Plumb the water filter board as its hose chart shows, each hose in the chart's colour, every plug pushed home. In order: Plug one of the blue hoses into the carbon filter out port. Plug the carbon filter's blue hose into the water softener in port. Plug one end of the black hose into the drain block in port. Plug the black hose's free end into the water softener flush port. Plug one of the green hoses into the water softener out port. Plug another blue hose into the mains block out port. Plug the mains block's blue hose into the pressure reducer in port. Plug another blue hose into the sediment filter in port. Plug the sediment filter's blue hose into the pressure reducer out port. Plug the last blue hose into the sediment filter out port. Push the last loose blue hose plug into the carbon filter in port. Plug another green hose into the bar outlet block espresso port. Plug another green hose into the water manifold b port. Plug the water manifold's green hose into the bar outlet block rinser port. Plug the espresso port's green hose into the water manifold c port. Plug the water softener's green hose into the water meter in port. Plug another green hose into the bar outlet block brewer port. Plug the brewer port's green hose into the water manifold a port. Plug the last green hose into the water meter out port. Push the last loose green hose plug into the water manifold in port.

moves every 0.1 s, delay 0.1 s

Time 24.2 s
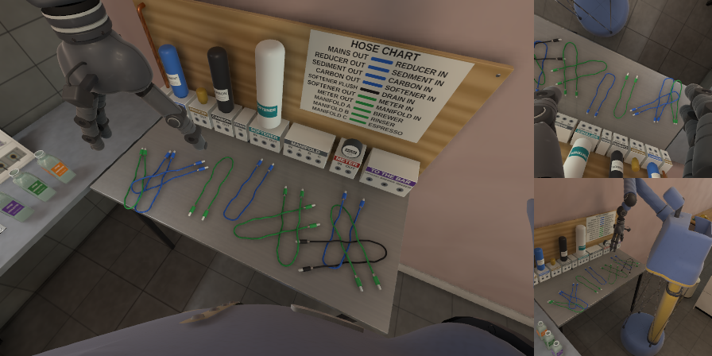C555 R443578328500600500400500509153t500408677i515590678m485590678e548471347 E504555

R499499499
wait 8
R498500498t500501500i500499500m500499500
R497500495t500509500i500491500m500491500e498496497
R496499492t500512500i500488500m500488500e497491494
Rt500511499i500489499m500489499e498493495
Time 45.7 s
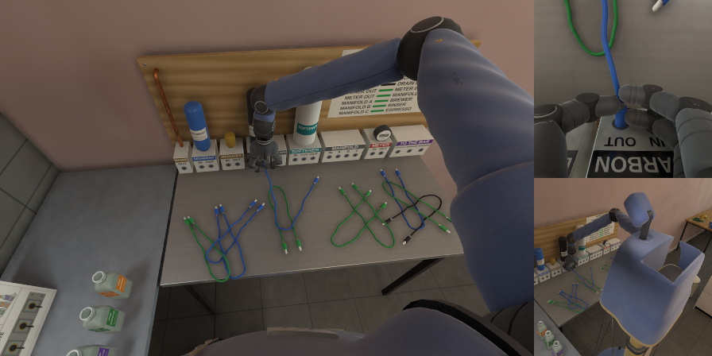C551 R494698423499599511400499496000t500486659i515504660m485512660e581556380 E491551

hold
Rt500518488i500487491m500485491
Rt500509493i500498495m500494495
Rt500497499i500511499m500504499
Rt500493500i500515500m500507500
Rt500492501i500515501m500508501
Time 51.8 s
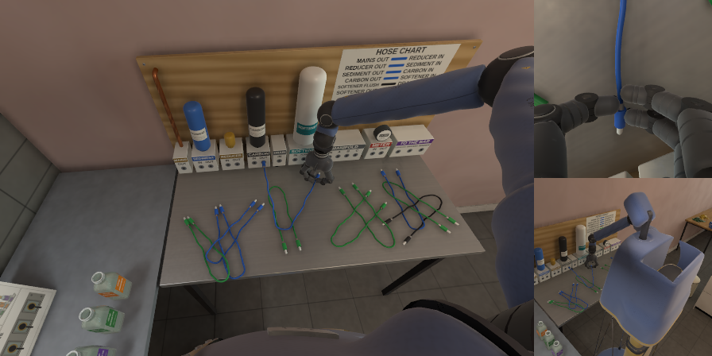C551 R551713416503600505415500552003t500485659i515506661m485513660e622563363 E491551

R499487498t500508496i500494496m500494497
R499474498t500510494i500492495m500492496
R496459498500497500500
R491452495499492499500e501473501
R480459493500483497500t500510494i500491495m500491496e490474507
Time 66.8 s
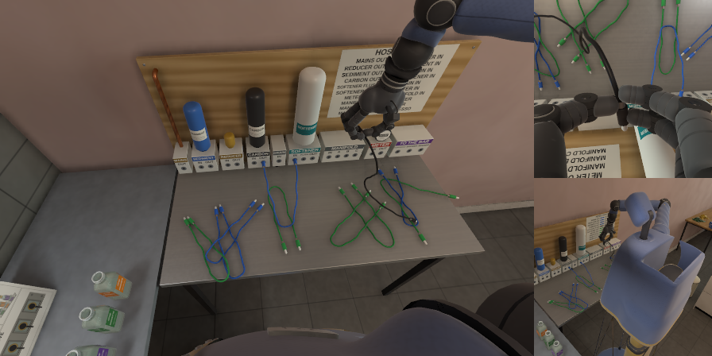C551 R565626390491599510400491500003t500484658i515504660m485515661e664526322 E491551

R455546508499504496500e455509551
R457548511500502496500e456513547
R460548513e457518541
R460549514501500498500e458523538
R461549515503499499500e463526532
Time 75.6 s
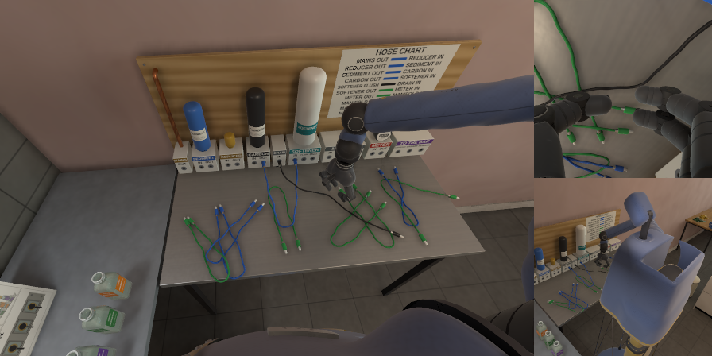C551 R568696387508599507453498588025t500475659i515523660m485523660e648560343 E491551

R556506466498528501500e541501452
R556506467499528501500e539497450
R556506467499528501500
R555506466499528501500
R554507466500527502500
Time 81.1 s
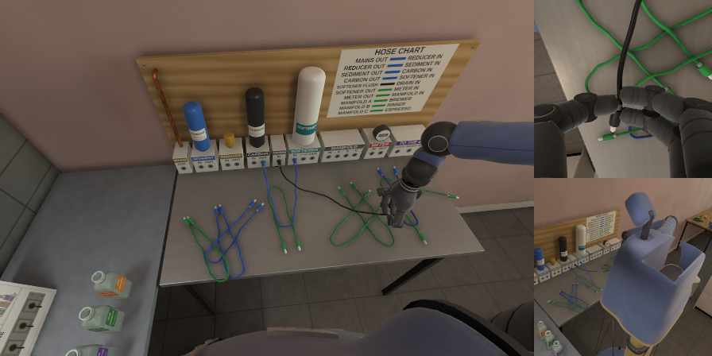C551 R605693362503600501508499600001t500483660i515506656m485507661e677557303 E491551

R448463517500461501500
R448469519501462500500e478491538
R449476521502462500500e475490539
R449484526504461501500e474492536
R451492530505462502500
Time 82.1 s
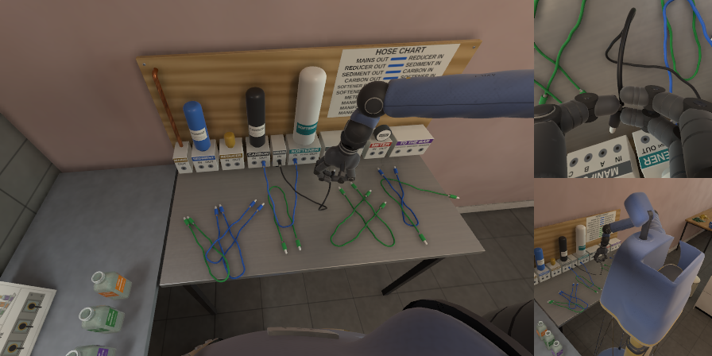C551 R553679393488598513403486521000t500484659i515506656m485507662e653554339 E491551

R468527541507471510500
R476524536505479508500t500518488i500494497m500481489e485515513
R486521529504488505500t500516490i500496498m500483490
R493516525502495503500t500514492i500497499m500485492
R497513519501499501500t500512493i500499499m500487492
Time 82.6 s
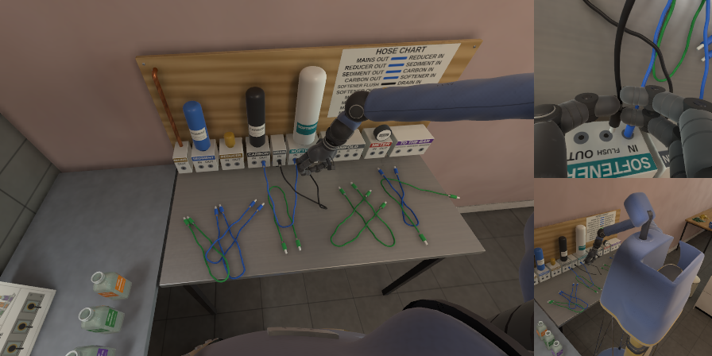C551 R538693413469594512407473475000t500485659i515506657m485507662e644562347 E491551

R499508511t500509495i500501500m500488494
Rt500507496i500502501m500490495
Rt500505497i500503501m500492496
hold
Rt500505497
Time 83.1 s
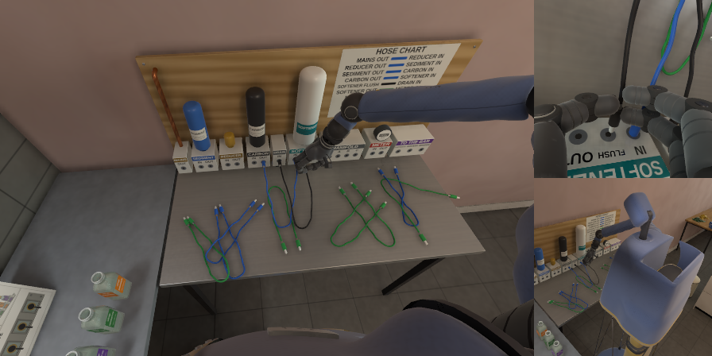C551 R538697419468594512408472473002t500484660i515509658m485508663e640564349 E491551

hold
R500499499500499500500
R501498500498496500500
R502498501496494499500
R501498501497495499500
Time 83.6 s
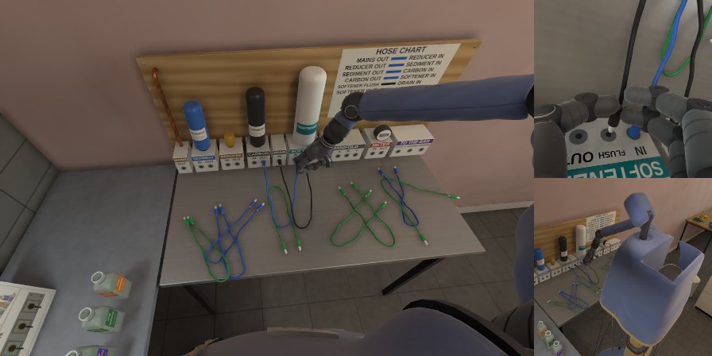C551 R538697420468594509409472470003t500484660i515510659m485508663e640564350 E491551

R500499501
R499498501
R499498501
R499498503
R498499504
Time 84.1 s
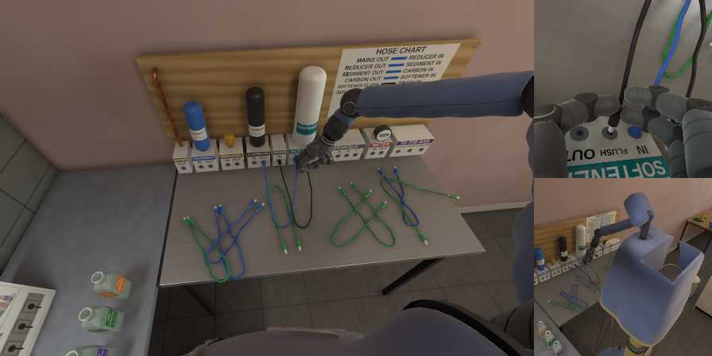C551 R539697421468595506410472468003t500484660i515510659m485508663e638563352 E491551

R498499505
R499498505
hold
hold
R499498502
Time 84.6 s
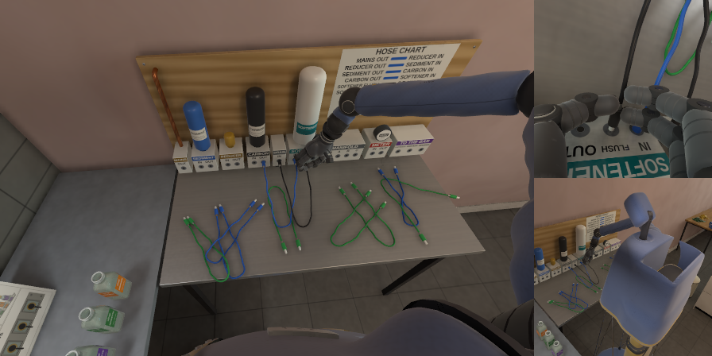C551 R539697423468595506409472468003t500484660i515510659m485508663e637564353 E491551

hold
hold
R499496500
R498495499
R498496502
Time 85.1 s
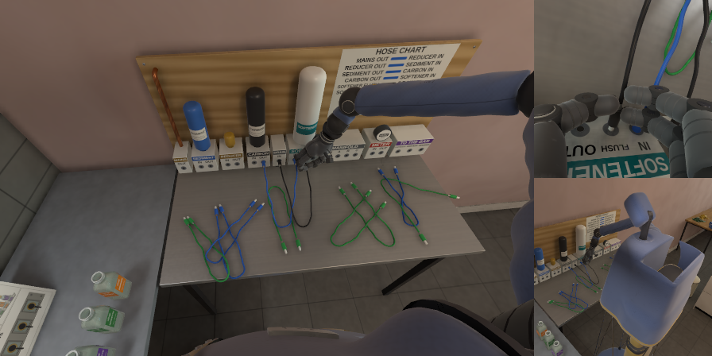C551 R538697423468595506409472468003t500484660i515510658m485507663e637564353 E491551

R498497505e494498505
R498497508
R498497507500500500500
R498497508
R498497511
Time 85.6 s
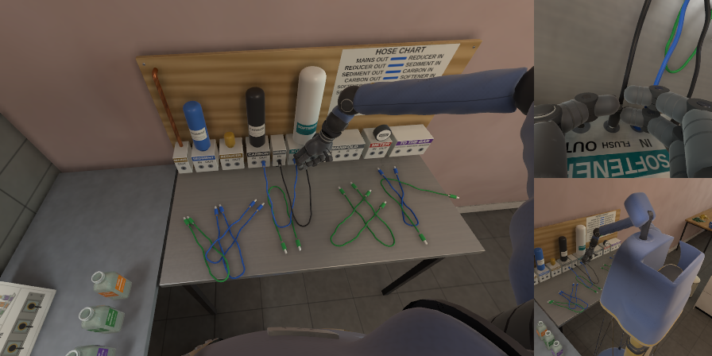C551 R538697424469595506409472469003t500484660i515510658m485508663e635563354 E491551

R497497512
R497496512
R497497510
R497496509
R498496504t500506497i500499500
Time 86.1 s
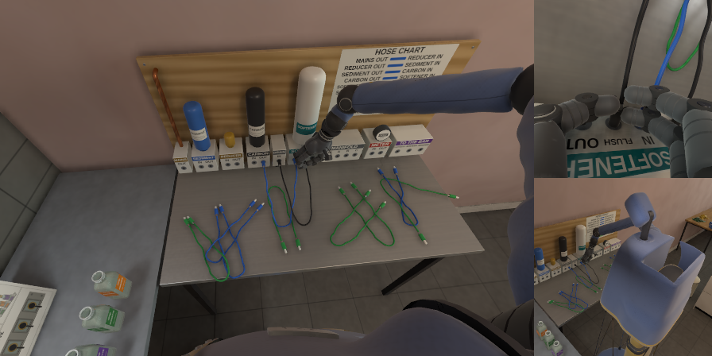C551 R538697427469595506409472469003t500484660i515511659m485508663e634563356 E491551

R498497498t500506496m500490495
R498497497
hold
Rt500505497i500501500m500493496
hold
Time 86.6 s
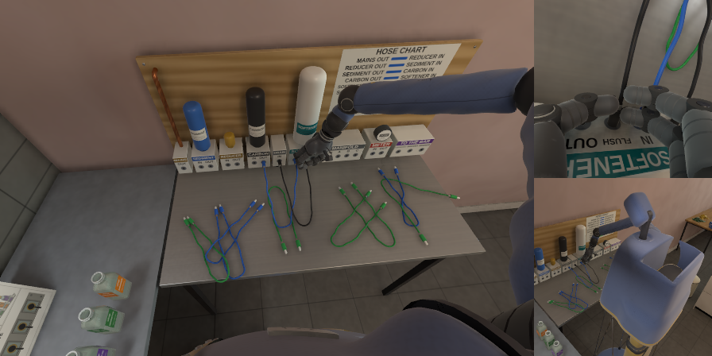C551 R538697425468595506409472469003t500483660i515510658m485507662e635563353 E491551

hold
Rt500503498i500502501m500498497
Rt500499498i500506501m500507498
Rt500496499i500509501m500512498
Rt500495499m500513499
Rm500508500
hold
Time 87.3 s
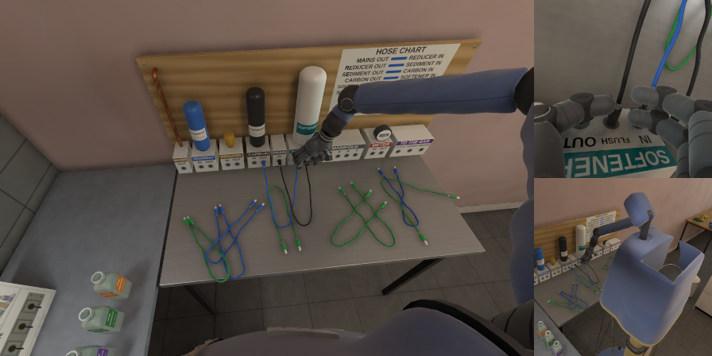C551 R538697425468595506409472468017t500479659i515519660m485518660e635563354 E491551

hold
R501497498t500497500i500503500m500503500
R504488495t500489501i500512500m500512500
R505479490t500484505i500520508m500520508
R497477484t500484509i500517509m500517509
R484480479499499499500e499491501
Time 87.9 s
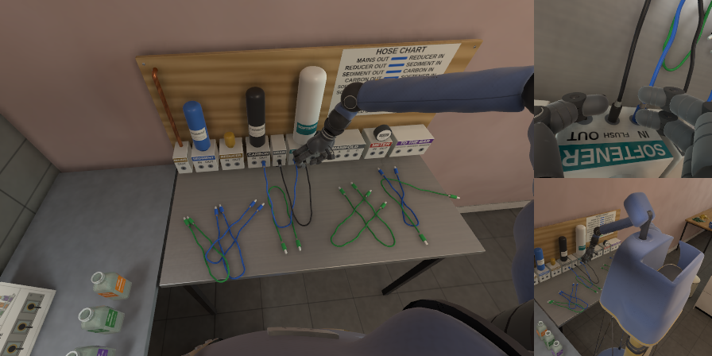C551 R540693423468595506409472468039t500469660i515530662m485530662e639561351 E491551

R467488474499498498500t500495504e486496511
R453497470499497498500i500501501e478500517
R446502467498497498500
R446500467498497498500
R446500466498496498500e464506522
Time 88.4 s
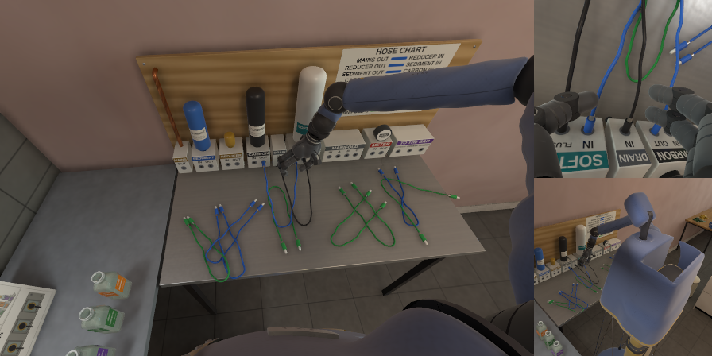C551 R521688409471596504410474466060t500458668i515540669m485540669e631559357 E491551

R446501465499496498500e462504522
R445500466499497498500
R446501466498497498500
R445500466498497498500e453508520
R446501467499497498500e450506519
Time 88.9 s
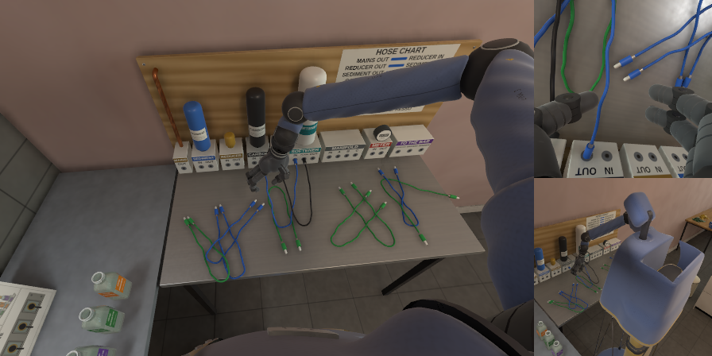C551 R492689392474597499411476461060t500458668i515540669m485540669e610563369 E491551

R446501466499497498500e448508517
R446501465499497498500e447509515
R446500466499497498500e444508513
R445500466499497498500e442507511
R445500466499497498500
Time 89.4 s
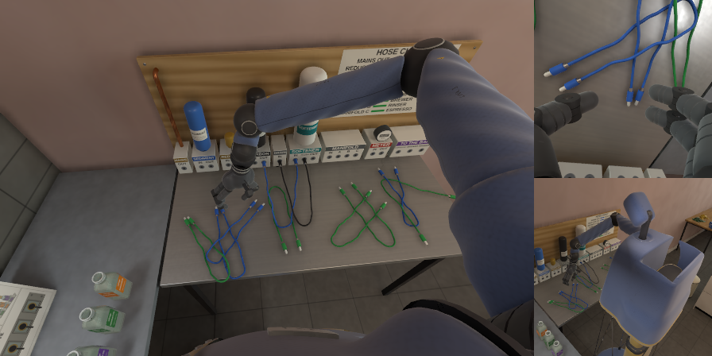C551 R463691374479598496412479457060t500458668i515540669m485540669e581566379 E491551

R446501466499496498500
R446501467499496498500e439508502
R447502467499497498500e438508499
R451508469499498498500e443512496
R460515474499498498500e453515494
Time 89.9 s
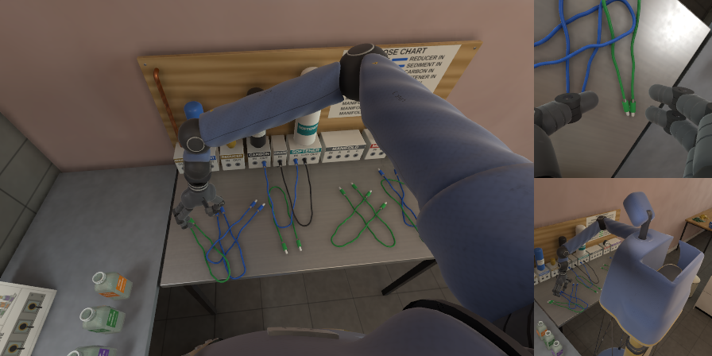C551 R434692357483598493414482452060t500458668i515540669m485540669e548570381 E491551

R475520484e471516494
R489521493
R498514497
hold
R500499500
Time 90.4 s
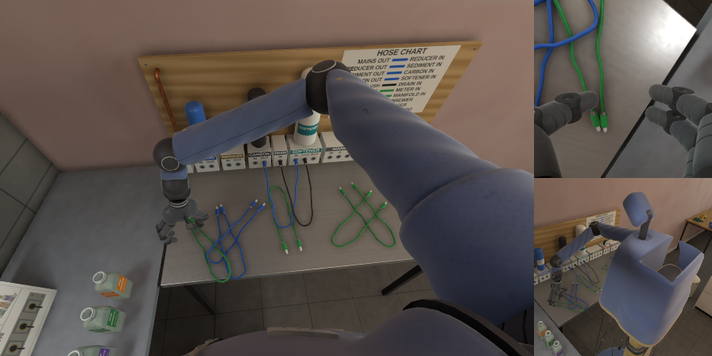C551 R423702349485599491415483450060t500458668i515540669m485540669e533578379 E491551

hold
hold
hold
hold
hold
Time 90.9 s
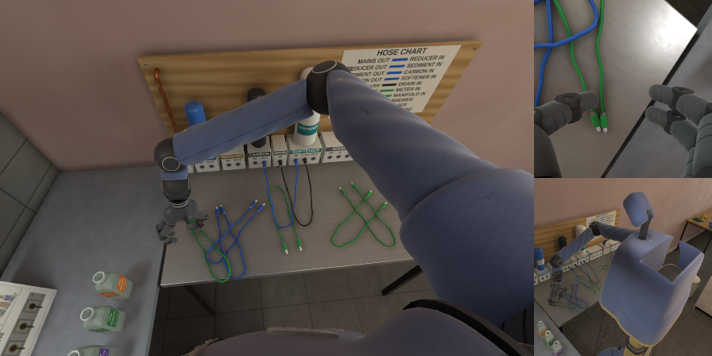C551 R423702350485598491415483450060t500458668i515540669m485540669e533578379 E491551

hold
R498512499
R498525499500499500500
R498530498
R497526498
R496519496
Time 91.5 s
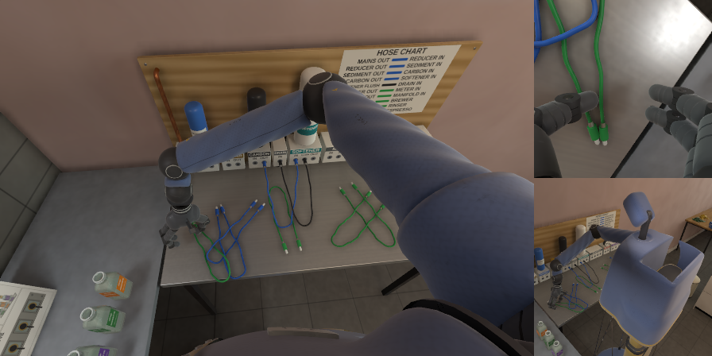C551 R422712350485598491415483450060t500458668i515540669m485540669e532584378 E491551

R492512494e490509496
R484505489e483504496
R479499486t500502498i500496494m500496494
R483489488t500512491i500488491m500488491
R491478493i500488492m500489492
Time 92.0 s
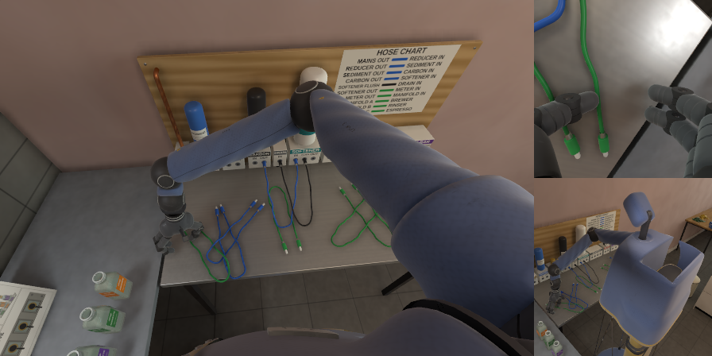C551 R415716345485598491415483449055t500460666i515538666m485537666e525588375 E491551

R497471498t500508494i500490496m500490496
R501471500i500494499m500494499
R501481499t500501500i500495500m500495500
Rt500502500
Rt500504500m500498500
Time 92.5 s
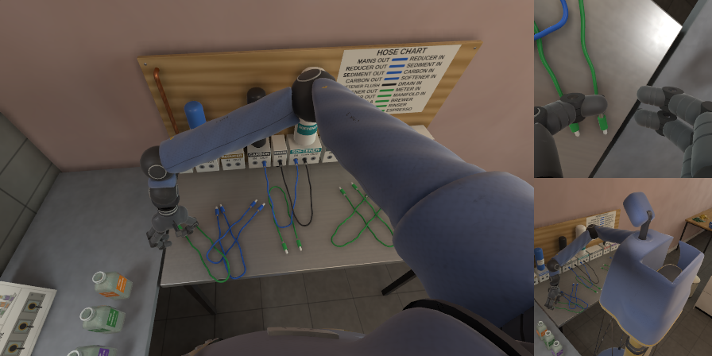C551 R414704345485598491416482450032t500470658i515524660m485525660e525581377 E491551

Rt500504500m500500499
R499500501m500499500
R499501508502498498500t500503499i500497499m500497499e492492500
R497502516504497496500t500501500i500499500m500499500e482490498
R494503524507495494500t500503499i500497499m500498499e475489496
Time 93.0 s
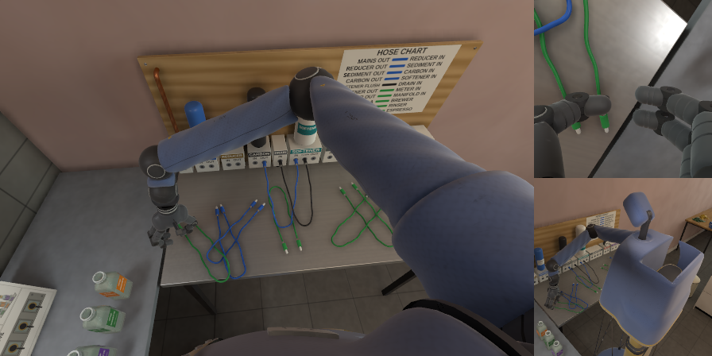C551 R414705348487599493416485448025t500475658i515522660m485522659e524580377 E491551

R494506528508493493500t500500501i500501501m500501501e473489495
R495504527508494494500e475489495
R496502521506495496500e481492496
R498501510504497498500i500501500
hold
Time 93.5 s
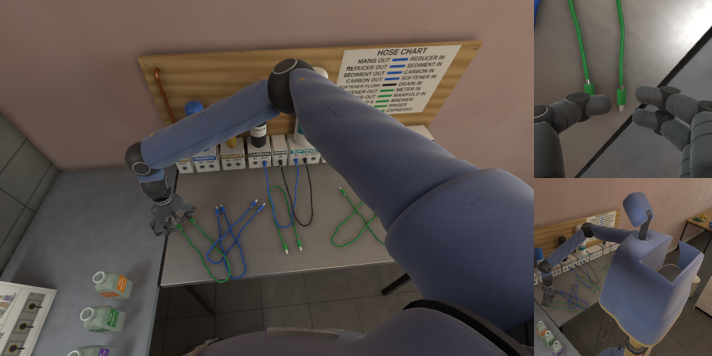C551 R413707361496600503421499438024t500476659i515523661m485523660e512574375 E491551

hold
hold
hold
hold
R499510497500497500500
R499521495500494500500
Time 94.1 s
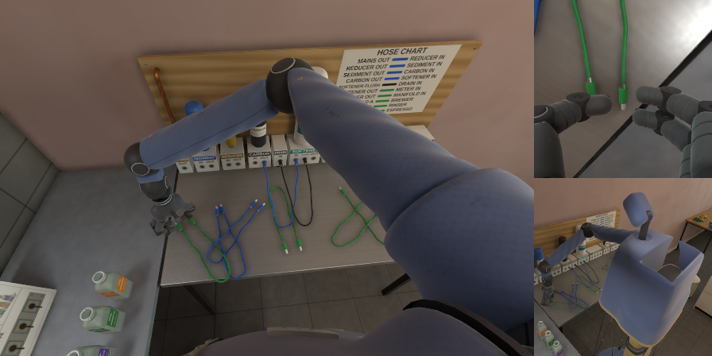C551 R413707361497600504421500438025t500476659i515523660m485523660e511574375 E491551

R498524494500493500500
R497520495500495500500
R497516496500497500500
R497512495t500504500i500495500m500496500
R498506497501500500500t500505500m500495500
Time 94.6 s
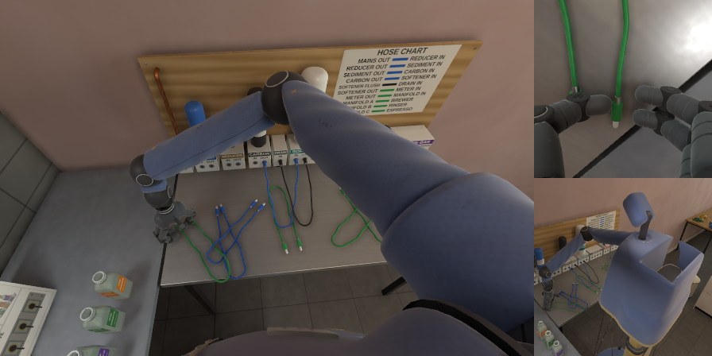C551 R412718359497600503428500431025t500476659i515523660m485523660e508581372 E491551

R499502498t500505500i500495500m500495500
R499500499t500504500i500495500m500495500
Rt500503500i500495500m500495500
Rt500503500i500495500m500495500
Rt500503500i500495500m500495500
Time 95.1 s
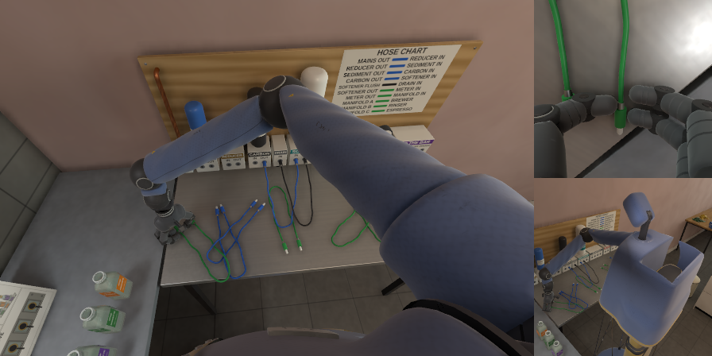C551 R411720359497600504428500431011t500482659i515515660m485516660e507582372 E491551

Rt500499500i500495501m500500499
Ri500495500m500500499
Rt500500499i500501500m500498499
R500500499t500505497i500499498m500495498
Rt500509496i500496497m500493497
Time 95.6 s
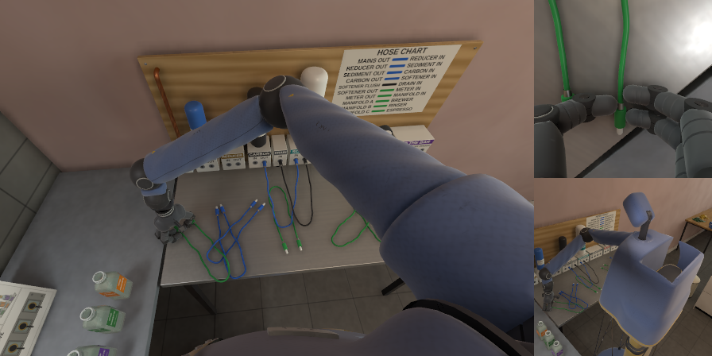C551 R411720359497600504428500431008t500482659i515509660m485514660e507582372 E491551

Rt500510495i500494497m500491496
Ri500494497
Ri500494497
Rt500509495
Rm500491496
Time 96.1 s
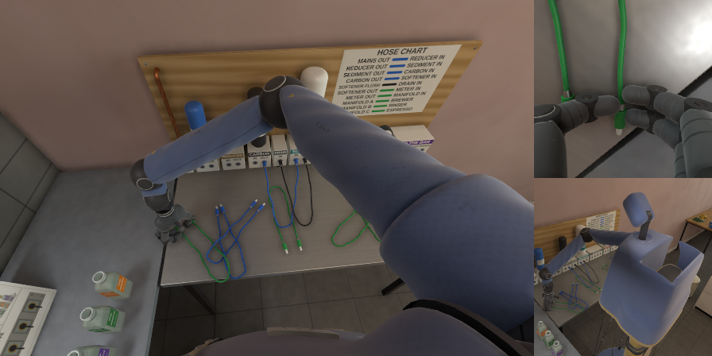C551 R411720359497600504428500431003t500485658i515508659m485513660e507582372 E491551

hold
R500498499
R500494499
R500490499e498493501
R499483499e501487503
R499478499
R500485498
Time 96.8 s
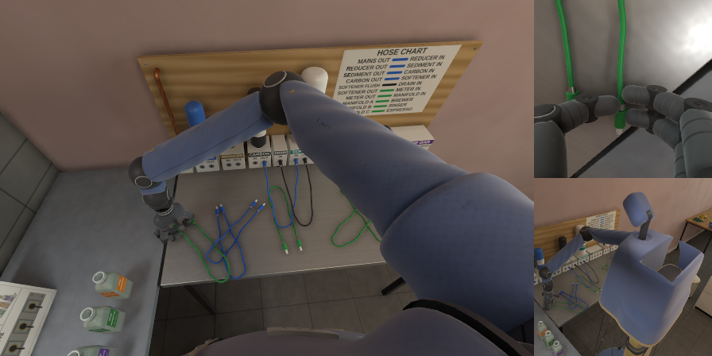C551 R411717359496600504428500431003t500485658i515508659m485513660e507579373 E491551

R500494499
hold
hold
R502487500t500514492i500490495m500487493
R505473501500501500500t500518489i500487493m500483491
